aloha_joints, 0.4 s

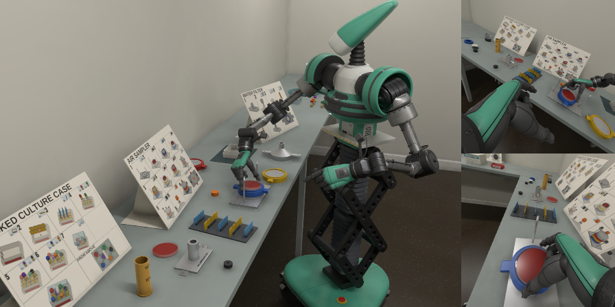R joints 41 28 -54 86 57 -51 23, 509 -2 60, -19 38 -91, 91 42 -2, 69, tips 15 -11 124, 15 103 124, 6 43 70, -10 41 61, -22 40 55. L joints -16 28 31 115 88 -75 9, 378 290 181, 0 -82 -57, -100 0 0, 68, tips 15 9 124, 15 -103 124, 6 -44 74, -10 -40 66, -21 -39 60. Torso joints 364. Base. Camera 1244 1450 828, -38 -85 -36, -91 41 -1
[-0.272, 0.487, 0.541, 2.013, 1.539, -1.308, 0.164, 0.70, 0.015, 0.009, 0.124, 0.015, -0.103, 0.124, 0.006, -0.044, 0.074, -0.010, -0.040, 0.066, -0.021, -0.039, 0.060, 0.712, 0.493, -0.935, 1.508, 0.997, -0.883, 0.400, 0.72, 0.015, -0.011, 0.124, 0.015, 0.103, 0.124, 0.006, 0.043, 0.070, -0.010, 0.041, 0.061, -0.022, 0.040, 0.055, 0.364, 0.000, 0.000, 0.000]

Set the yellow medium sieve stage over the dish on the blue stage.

[-0.272, 0.487, 0.541, 2.013, 1.540, -1.308, 0.164, 0.71, 0.014, 0.010, 0.124, 0.015, -0.104, 0.124, 0.006, -0.044, 0.074, -0.010, -0.040, 0.065, -0.021, -0.039, 0.060, 0.715, 0.495, -0.934, 1.514, 0.996, -0.889, 0.405, 0.70, 0.015, -0.009, 0.124, 0.015, 0.102, 0.124, 0.006, 0.043, 0.074, -0.010, 0.039, 0.065, -0.021, 0.040, 0.059, 0.364, 0.000, 0.000, 0.000]
